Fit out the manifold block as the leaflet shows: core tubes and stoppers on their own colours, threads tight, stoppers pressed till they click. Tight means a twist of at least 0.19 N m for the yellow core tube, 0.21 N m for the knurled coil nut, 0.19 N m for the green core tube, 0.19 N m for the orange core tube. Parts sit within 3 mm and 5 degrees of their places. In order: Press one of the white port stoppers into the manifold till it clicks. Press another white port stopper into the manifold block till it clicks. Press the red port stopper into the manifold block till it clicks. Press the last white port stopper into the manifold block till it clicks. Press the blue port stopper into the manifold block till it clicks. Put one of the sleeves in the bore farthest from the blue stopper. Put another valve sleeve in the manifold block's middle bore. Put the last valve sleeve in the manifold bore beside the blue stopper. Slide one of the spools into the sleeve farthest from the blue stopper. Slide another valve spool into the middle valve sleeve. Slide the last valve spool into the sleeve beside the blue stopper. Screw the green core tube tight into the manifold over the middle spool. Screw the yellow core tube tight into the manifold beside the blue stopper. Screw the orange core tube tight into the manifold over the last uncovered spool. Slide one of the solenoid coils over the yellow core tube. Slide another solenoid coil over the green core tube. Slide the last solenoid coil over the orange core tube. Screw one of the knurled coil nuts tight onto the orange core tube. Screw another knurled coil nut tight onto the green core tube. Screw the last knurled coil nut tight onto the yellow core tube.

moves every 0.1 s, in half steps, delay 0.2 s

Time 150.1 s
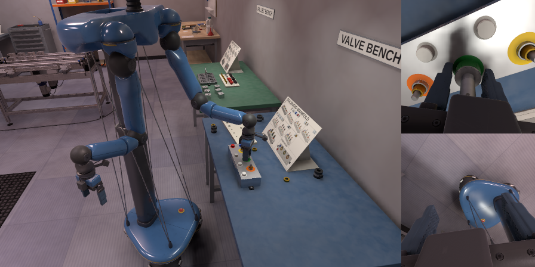C531 R383702453500600500412500547094e420666520 L560720544500600500542500591044e496654591

L500500500500394500500
L500500500500392500500
L500500502500392500500
L498500500500392500500
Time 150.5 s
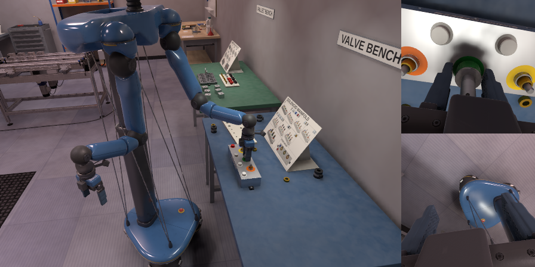C531 R384702453500600500412500547094e420666520 L560720544500600500479500598044e495654592

L500498500500392500500
L500498500500392500500
L500500500500392500500
L500500500500392500500
